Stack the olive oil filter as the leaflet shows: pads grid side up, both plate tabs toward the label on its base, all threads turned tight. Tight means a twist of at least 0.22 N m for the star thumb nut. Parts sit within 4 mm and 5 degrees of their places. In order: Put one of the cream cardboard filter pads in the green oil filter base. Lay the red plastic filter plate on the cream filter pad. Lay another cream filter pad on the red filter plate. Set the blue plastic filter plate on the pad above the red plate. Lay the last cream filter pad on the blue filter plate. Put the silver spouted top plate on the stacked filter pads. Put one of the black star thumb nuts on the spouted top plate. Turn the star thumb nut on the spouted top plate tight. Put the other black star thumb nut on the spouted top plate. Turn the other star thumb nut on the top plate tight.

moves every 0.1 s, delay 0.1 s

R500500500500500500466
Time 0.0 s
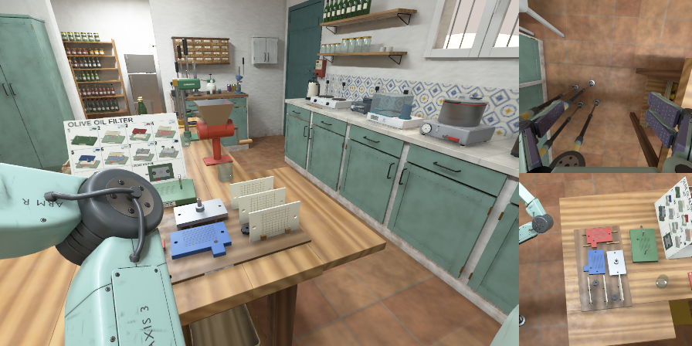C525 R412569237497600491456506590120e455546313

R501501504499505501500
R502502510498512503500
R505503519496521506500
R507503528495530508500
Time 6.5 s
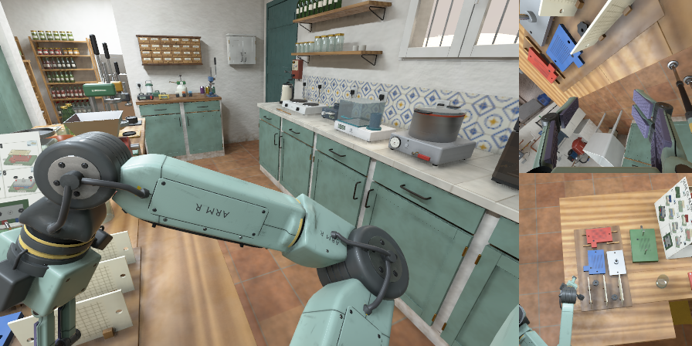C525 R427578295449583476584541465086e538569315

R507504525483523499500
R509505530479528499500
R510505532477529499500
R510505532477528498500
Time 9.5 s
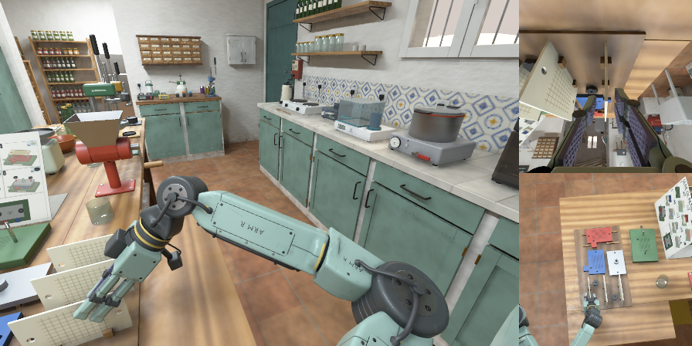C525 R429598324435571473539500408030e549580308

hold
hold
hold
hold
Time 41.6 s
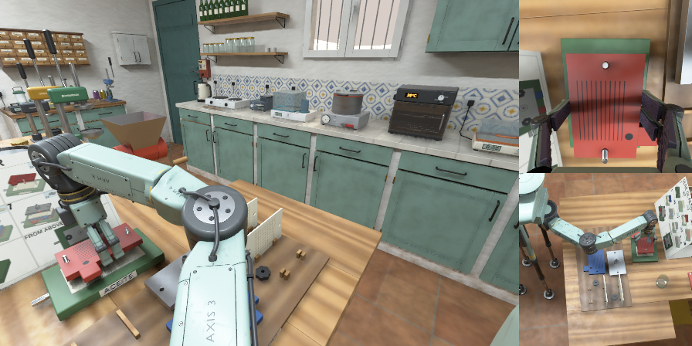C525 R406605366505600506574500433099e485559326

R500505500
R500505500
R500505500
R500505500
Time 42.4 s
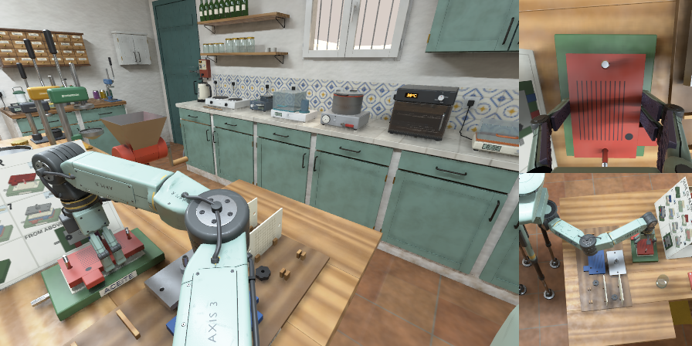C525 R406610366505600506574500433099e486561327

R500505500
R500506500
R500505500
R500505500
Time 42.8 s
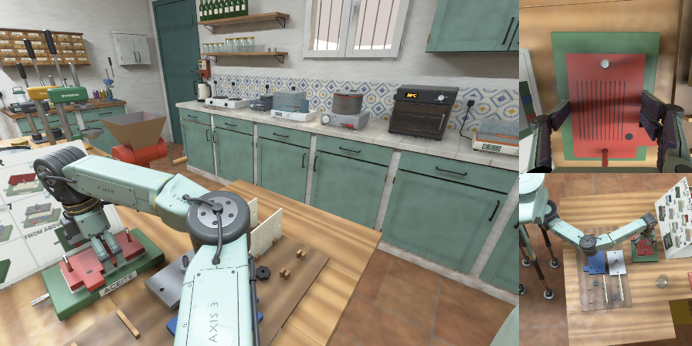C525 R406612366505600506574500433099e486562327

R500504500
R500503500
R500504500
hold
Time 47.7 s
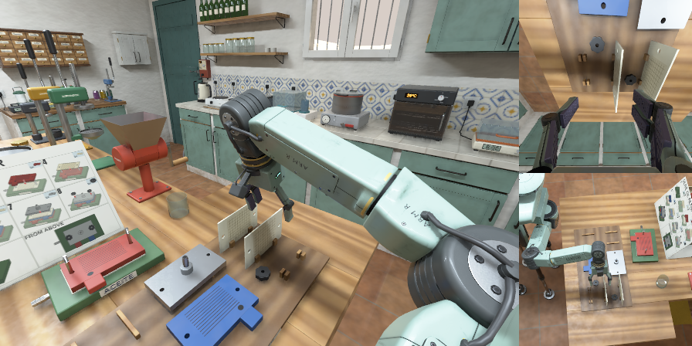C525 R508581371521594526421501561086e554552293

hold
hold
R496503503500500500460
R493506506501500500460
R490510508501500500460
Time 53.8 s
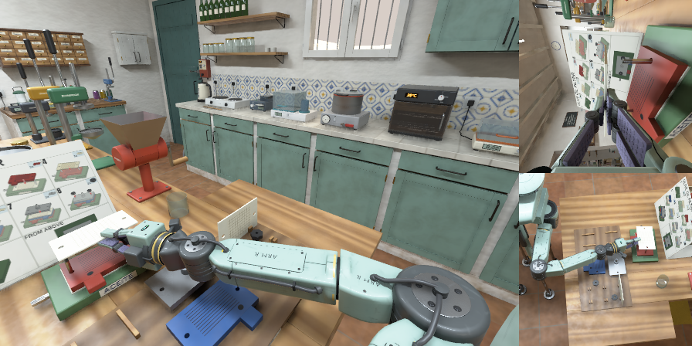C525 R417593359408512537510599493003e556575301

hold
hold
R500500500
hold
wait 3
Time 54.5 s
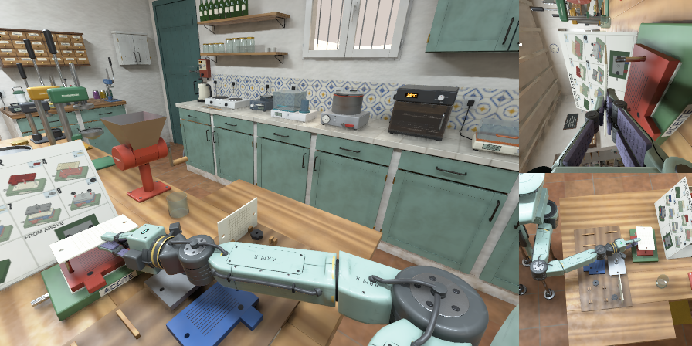C525 R417594359408512537510599492002e556576301

R500501500
R500503500
R500505501
R500505501499500500500
R500505500
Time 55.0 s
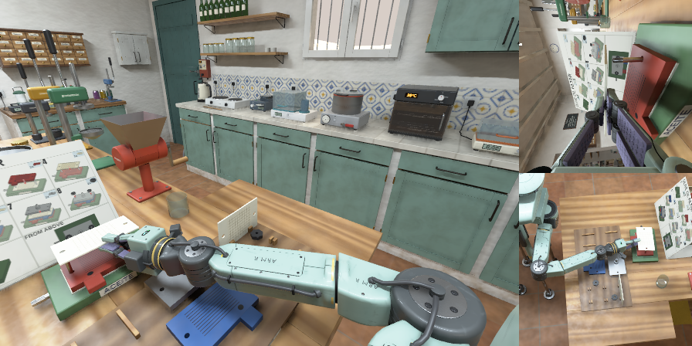C525 R417595359408512537510599492002e556577301

R500505500
R500506500500501499500
R500506500
R500505500499500499500
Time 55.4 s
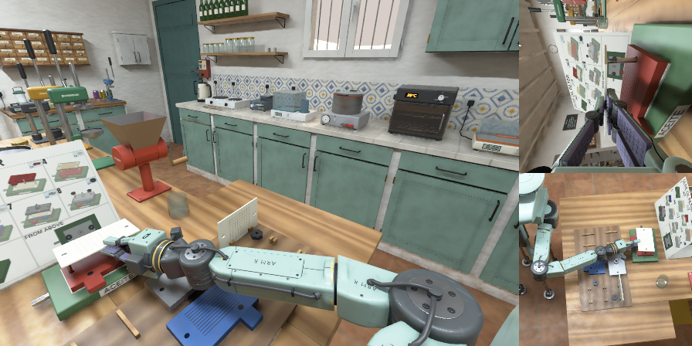C525 R417598359408513537510599491002e556578301

R500505500
R500506500
R500506500500500499500
R500506500
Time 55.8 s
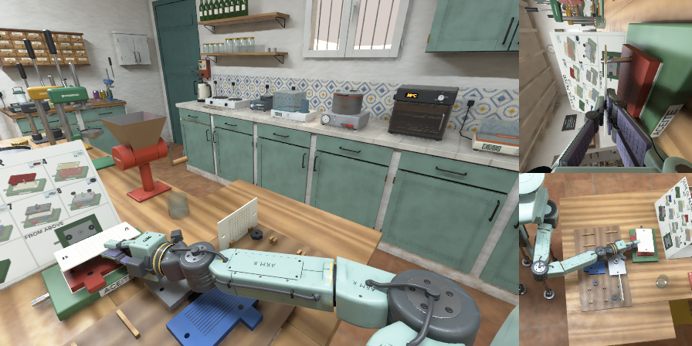C525 R417600359408514537511599491002e555578302

R500506500500500498500
R500506500501500498500
R499506500501500497500
R500506500
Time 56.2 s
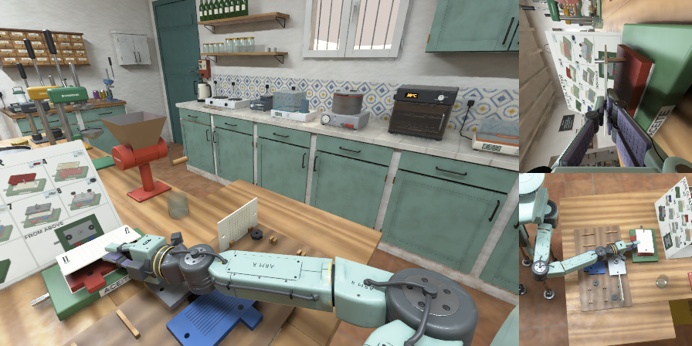C525 R417602359408516537514599491003e555578302

R500506500500500498500
R500506500500500498500
R500504500501500498500
R500503500
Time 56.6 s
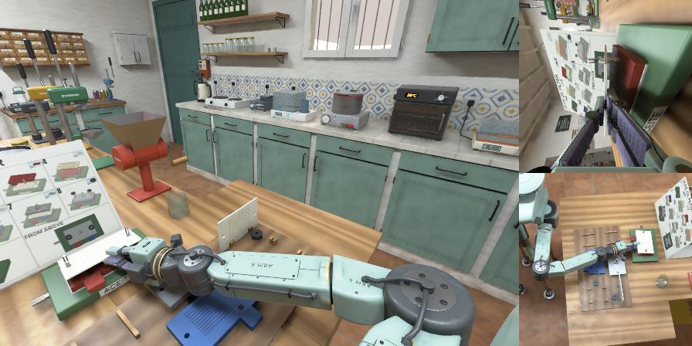C525 R416605359409518537516598492003e554576303

R500502500
hold
hold
hold
R500500500500500500510
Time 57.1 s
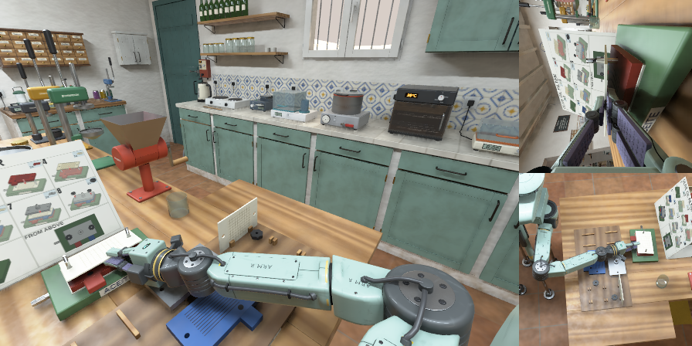C525 R416605359409518537517598492003e554577303

R500500500500500500507
hold
hold
R502500499
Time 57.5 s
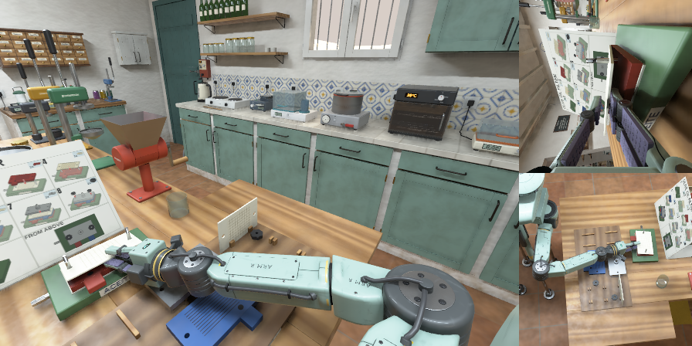C525 R416605359409518537517598492013e554577303

R505500497
R509499495
R512498493
R513495492500500499500
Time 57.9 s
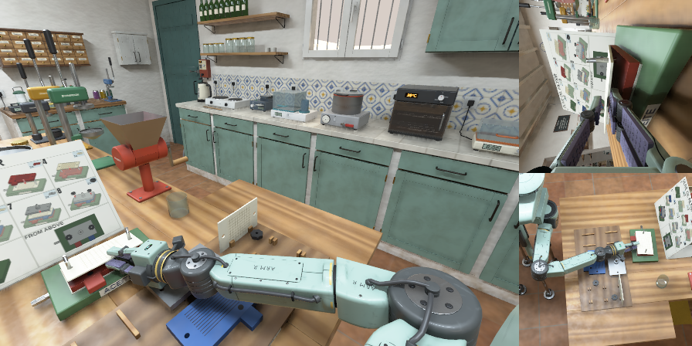C525 R419605358409518537517598492013e557577300

R514489492501499499500
R511482491504496496540
R507476491508492493540
R501473490514487488540
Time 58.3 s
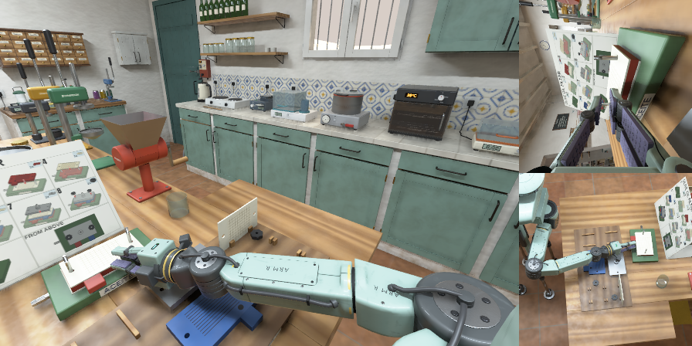C525 R424600354409521535521598496016e560567294

R497473488520481484540
R496477485525477482540
R496481482528474481540e489478500
R498487480530473481540e494497505
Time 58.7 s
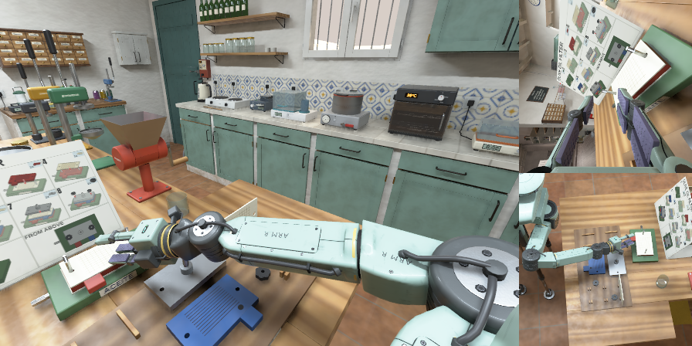C525 R423589349408534517538586533048e555552292

R502493480530472481540e496502507
R509499480530471482540
R515503478530470483540e500506504
R522508479529469484534e504514504
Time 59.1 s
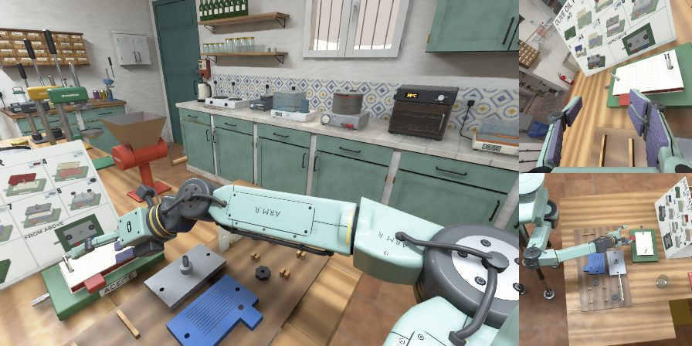C525 R425587340416555501534551579084e554553293

R529512480527468483500e505514502
R537515484525468483500e505508498
R544517486524467482500e507505494
R551517490522466481500e507503493
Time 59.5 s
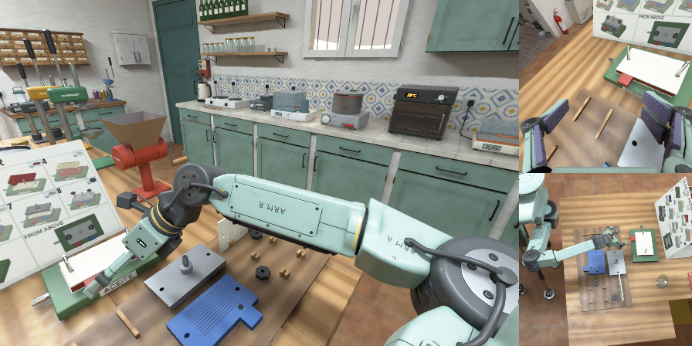C525 R438592333434574492501511599114e557557292

R555517494519466480500e506500492
R557515499516468479500
R556512502514469478500
R551509505513472477500
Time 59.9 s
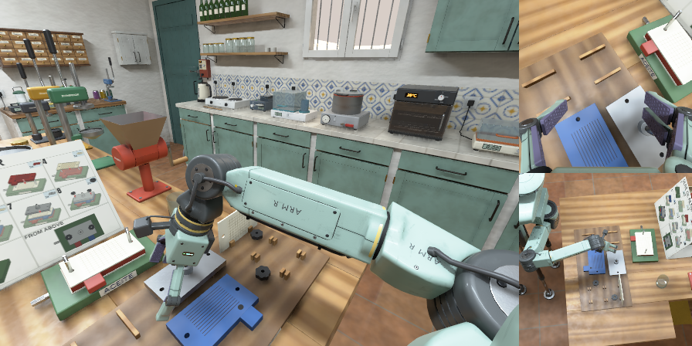C525 R461598331461592491456491589114e560556289

R544506508511475476500e495496505
R534504508509480479500e494498508
R523502507507485483500
R513501504504491489500
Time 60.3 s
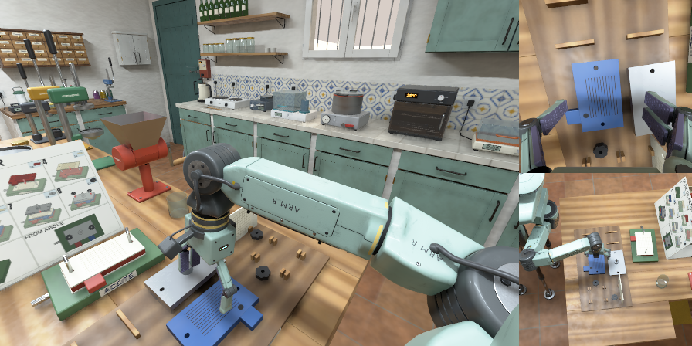C525 R478601334492600498428496569114e558555290

hold
R501501501
hold
hold
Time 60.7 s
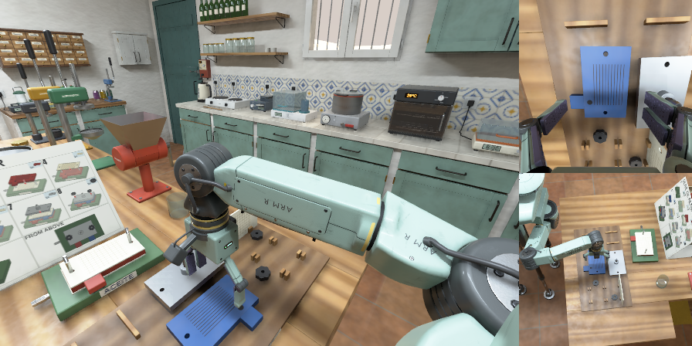C525 R480601335500600500424500565114e557554290

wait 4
R499501500
hold
hold
hold
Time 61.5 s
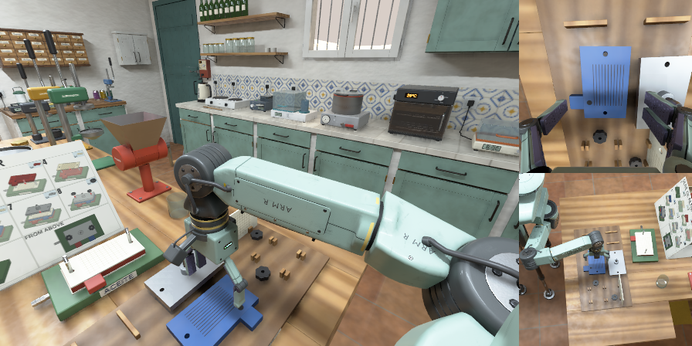C525 R480601335500600500424500565114e557554290

R500504499
R500509499501500500500
R500516499
R499519500
R499522500
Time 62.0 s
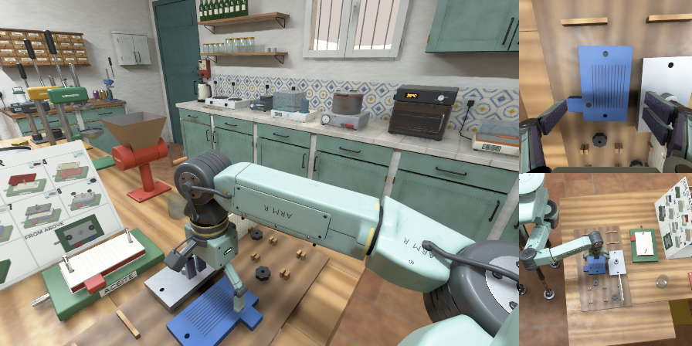C525 R480606335500600500424499565114e558556291

R499522499
R500520499
R500517499
R500513500501500500500
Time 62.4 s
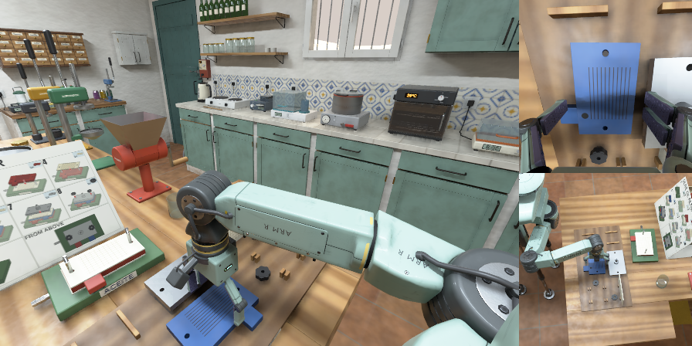C525 R479614335500600500424499565114e559560291

R501512500
R501513499
R502512499
R502511498
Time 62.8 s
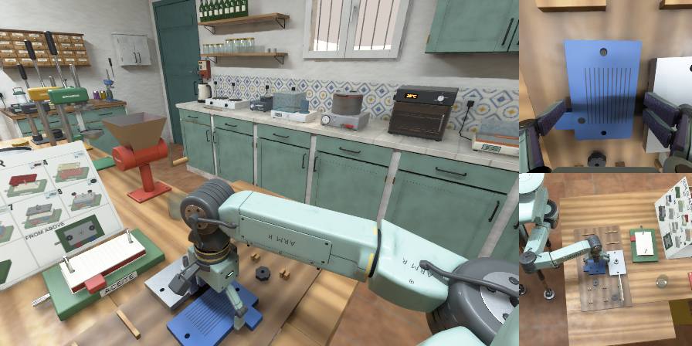C525 R479616335496600504424494565117e561562291

R503510498497500495506
R503510498
hold
hold
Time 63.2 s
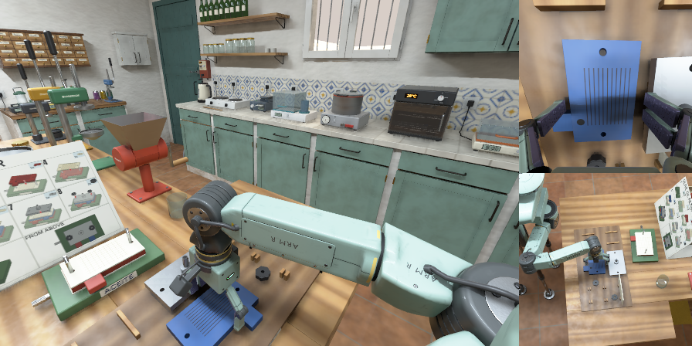C525 R479616335495600504424493565117e561562290

hold
R503510498496499495490
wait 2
R503510498496500493460
R503512498496500493460
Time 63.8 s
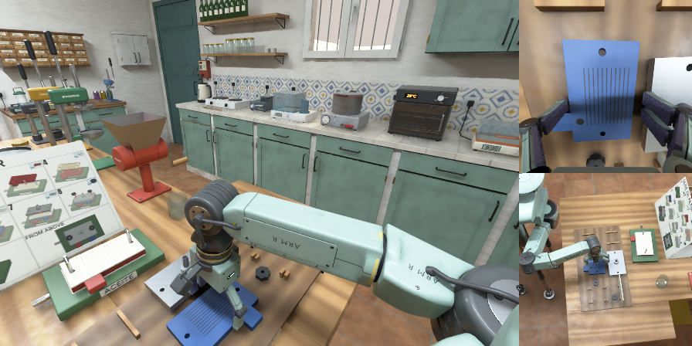C525 R479616336493600504424492565112e561563290

R503513498496500493460
R504515497496500493460
R502517498495500493460
R498513501497499495460
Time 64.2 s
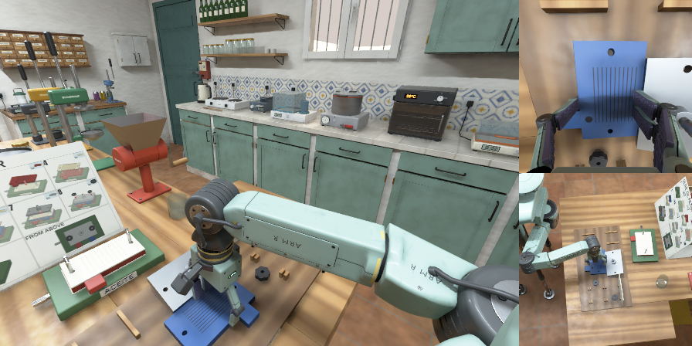C525 R479615335496600504424494565081e560562291

R501515498497499496490
R503517497496500496490
R503518497496500496460
R501515499496500495490
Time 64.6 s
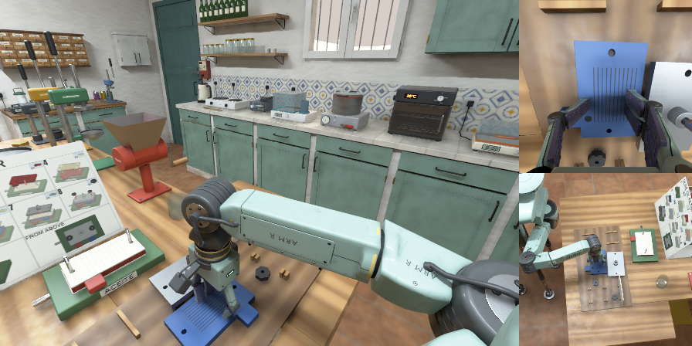C525 R479615336496600504424494565074e560562291

R502514498497500495490
R503514498497500496490
R503515497497500496490
R503515497496500496490
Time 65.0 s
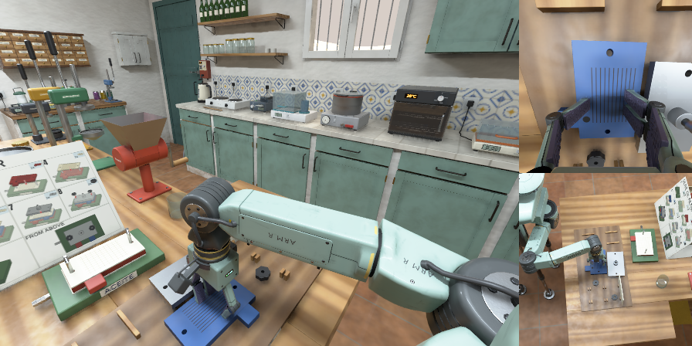C525 R479615336496600504424494565070e560561291

R503516498496500496490
R503517498496500495490
R503517498496500495490
R503518498496500495490
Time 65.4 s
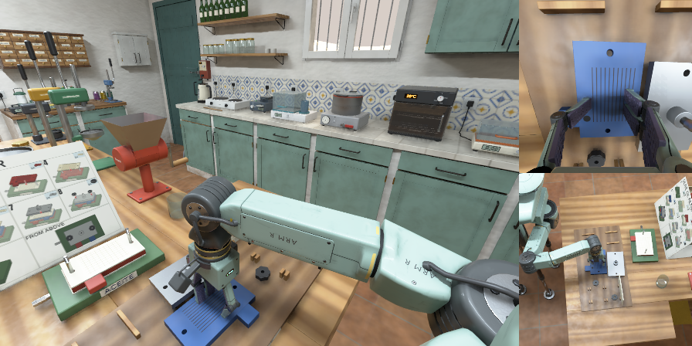C525 R478614336496600504424494565061e560561291

R503519498497500496490
R502519498497500496490
R502519498497500496490
R502520498497500496490
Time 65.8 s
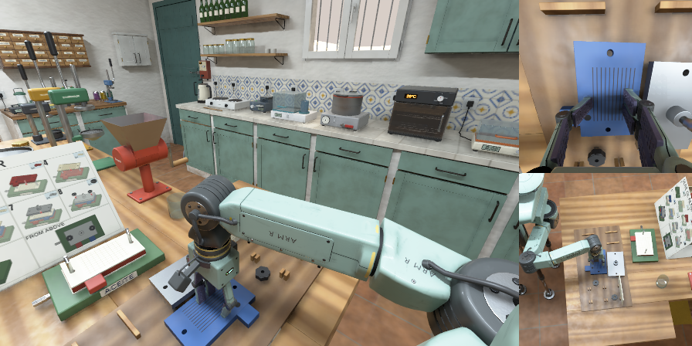C525 R479614336496600504424495565054e560561291

R502520498497499497490
R502521498498499497490
R502521499498499497490
R502521499498500498460
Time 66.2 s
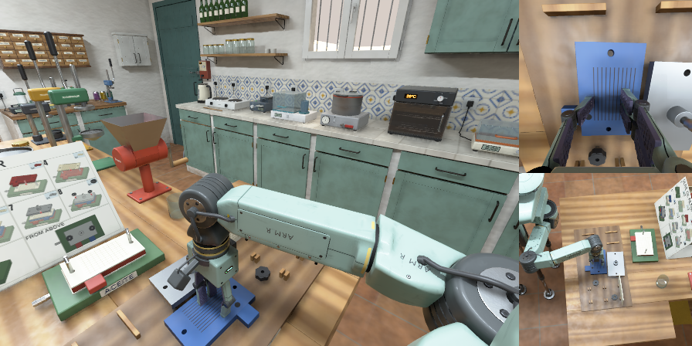C525 R479613336498600502424497565046e559560292

R501522499499500498460
R500522500499500499490
R499520501500499500471
R499516501
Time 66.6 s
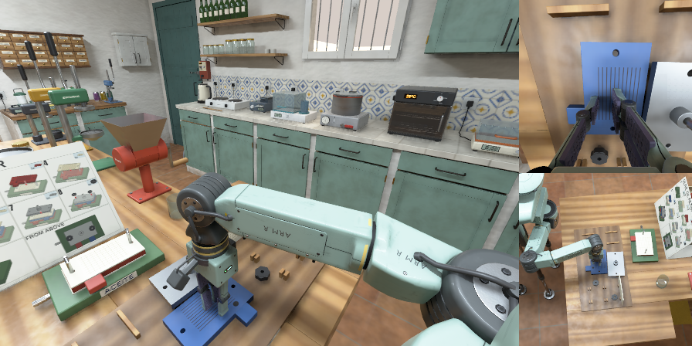C525 R479613335500600500424500565019e558560293

R500510501
R500503500
R502496499501500500540
R504489498501501500540
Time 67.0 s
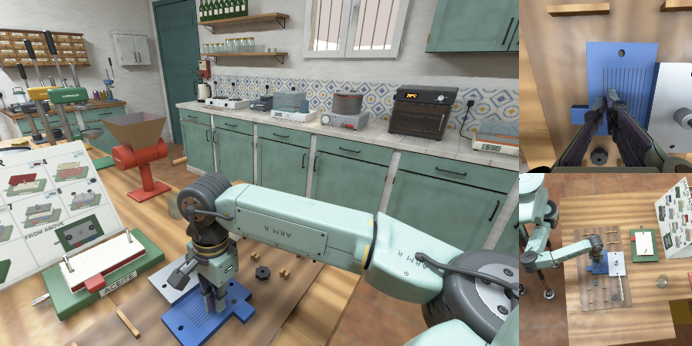C525 R480613334500600500424500565000e559559291

R505488497500501500540
R504493497499500500540
R503497498499500500540
R502499499500500500540
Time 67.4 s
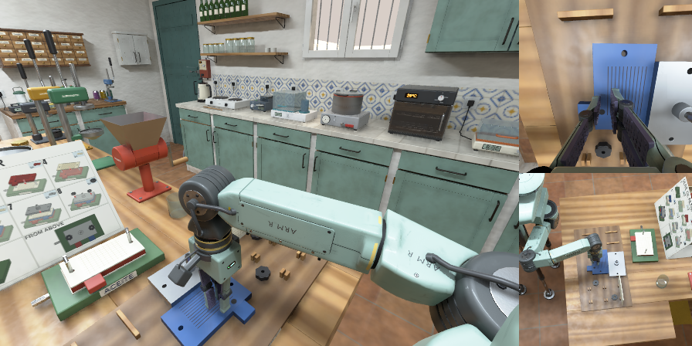C525 R481609333500600500424500565025e560558289

R501500500500500500540
R500501500500500500540
R500501500500500500540
R500500500500500500540
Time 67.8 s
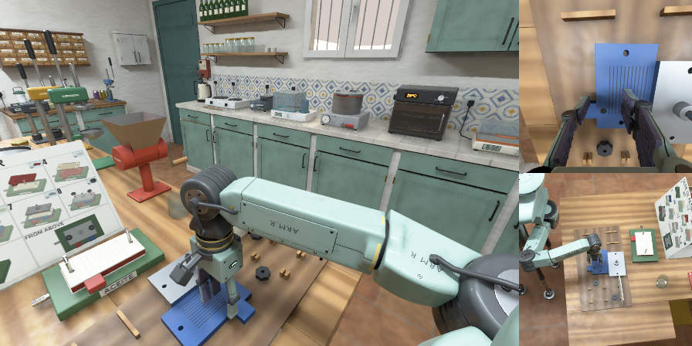C525 R482609333500600500424500565061e560558289

R500500500500500500540
R500501500500500500540
R500501500
hold
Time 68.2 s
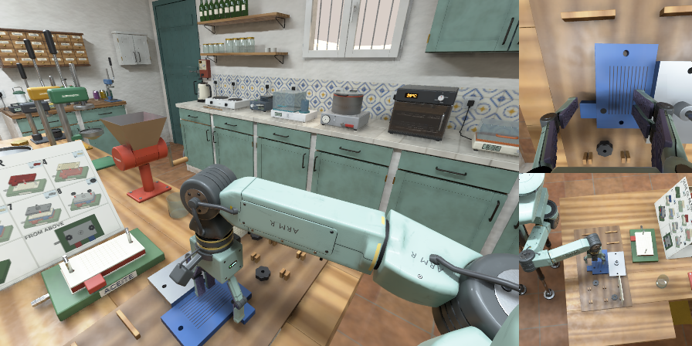C525 R482609333500600500424500565096e560558289

hold
hold
hold
R499505500
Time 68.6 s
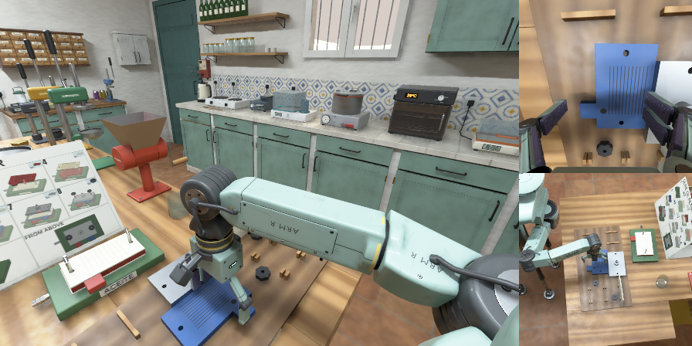C525 R482609333500600500424500565114e560558289

R499509501
R499513501
R499514501
R499515500
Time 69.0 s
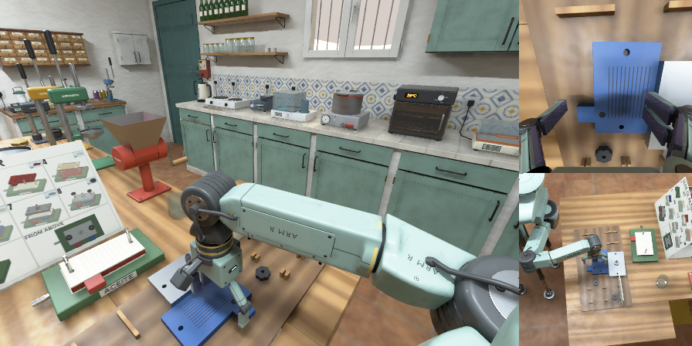C525 R481614333500600500424500565114e560560290

R499513500
R500509500
R501505500
R502504499
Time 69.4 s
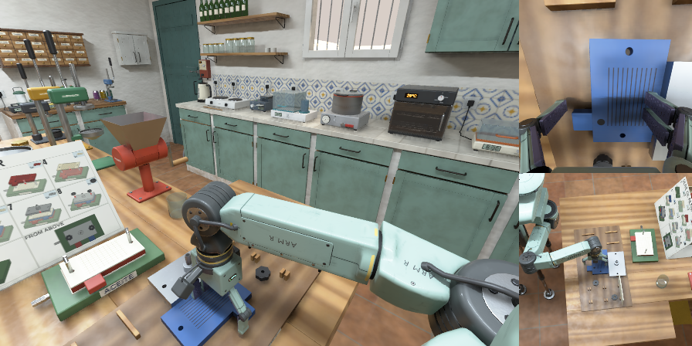C525 R481617334499600501424499565115e561562290

R504503497
R506503495
R508503493
R509503492
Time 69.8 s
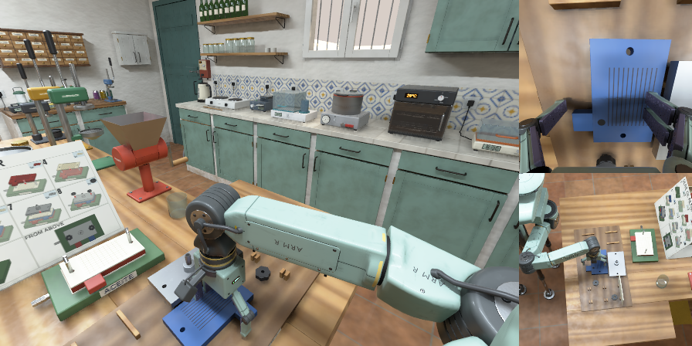C525 R483617332499600501424498565115e563562288

R511503491e505496489
R511503491e504497490
R510503491
R507503493
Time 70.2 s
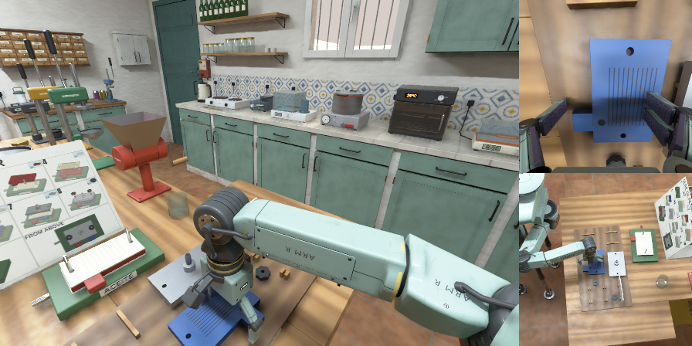C525 R487617329498600501424498565115e565562283

R506502495
R503499498
R501496500
R497491503
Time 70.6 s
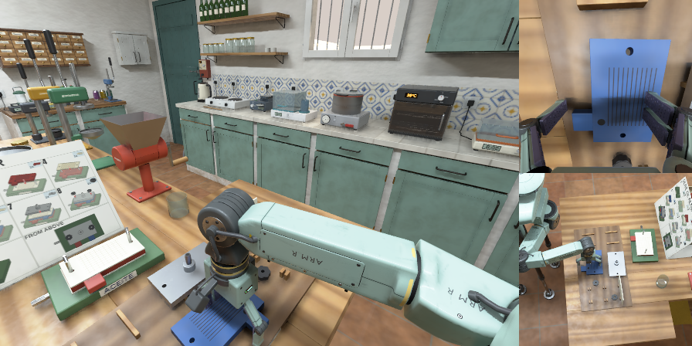C525 R488616328499600501424499565114e566562281

R493488505
R490488508
R488491510
R488493510
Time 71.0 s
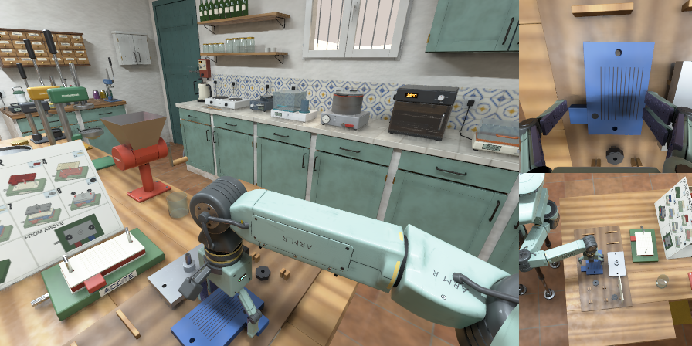C525 R484612331500600500424500565114e562559286

R491496508
R495498505
hold
hold
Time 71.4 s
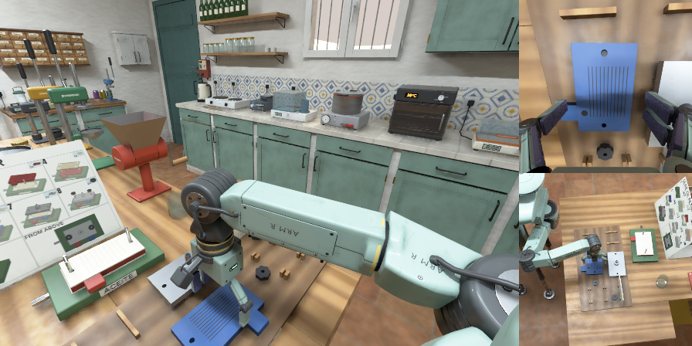C525 R482611333500600500424500565114e560558289

hold
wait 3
R501504499
R501507499
R502511499
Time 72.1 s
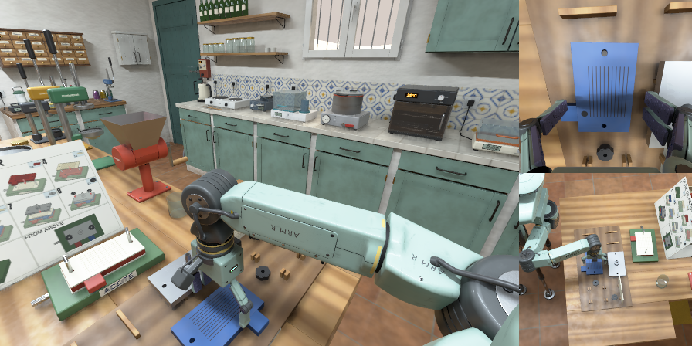C525 R482612333500600500424500565114e561558288

R501512499
R501512499
R500511500
R501508500
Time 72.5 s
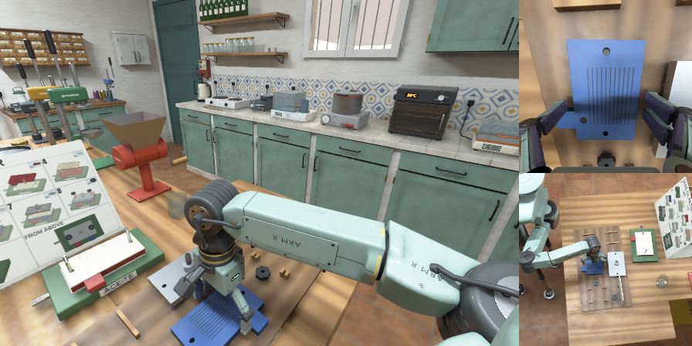C525 R483617332500600500424500565114e561561288

R500505500
hold
hold
hold
